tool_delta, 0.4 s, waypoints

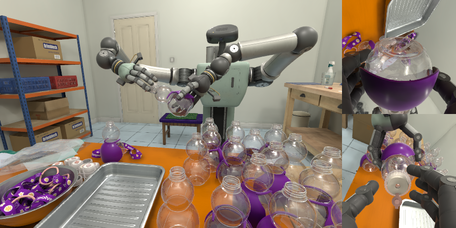R -77 59 674, 82 46 -33, -6 -51 -86, 56, tips 0 -41 145, 23 20 146, 0 33 146, -23 23 146. L 30 119 632, -72 54 -43, 1 -61 -80, 87, tips 0 53 144, 23 -47 147, 0 -52 147, -23 -46 147. Camera 1061, -1 25 97, 100 2 0

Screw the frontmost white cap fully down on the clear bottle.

R500500500500499401508t500496500i500517501m500504501r500514501 L500500500500500500485t500468497i500522498m500521499r500521498
